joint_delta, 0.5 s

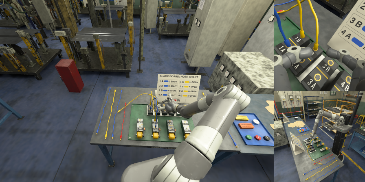R joints 61 70 23 99 82 42 -94, 662 -241 119, 79 34 -51, 45 -89 9, 29, tips 0 -27 158, 30 123 158, 0 25 160, -30 122 159. Torso joints 983. Base. Head -13 45. Camera 19 138 994, 69 -16 -71, -22 -97 0

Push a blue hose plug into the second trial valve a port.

R442265399602336462774498t500500500i500502499m500500500r500503497 B500500500
